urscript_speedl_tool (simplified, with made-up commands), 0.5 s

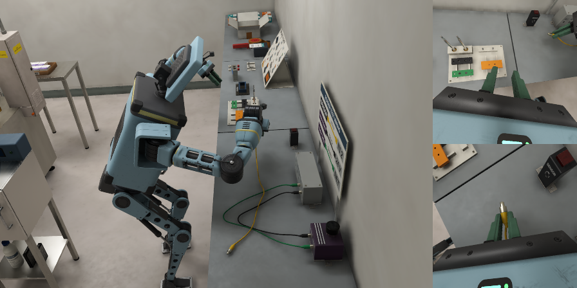R 129 1051 1588, 18 86 47, 94 0 -35, 13. L -68 909 1919, 63 74 -23, -35 0 -94, 32. Base. Camera 1163, -5 57 82, 100 9 0

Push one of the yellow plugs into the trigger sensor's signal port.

right: speedl(in_tool([0.000, 0.000, 0.000, 0.00, 0.00, 0.00]), a=5)
right: rq_move(255)
left: speedl(in_tool([0.000, 0.000, 0.000, 0.00, 0.00, 0.00]), a=5)
left: rq_move(181)
set_base([0.013, 0.133, 0.000])
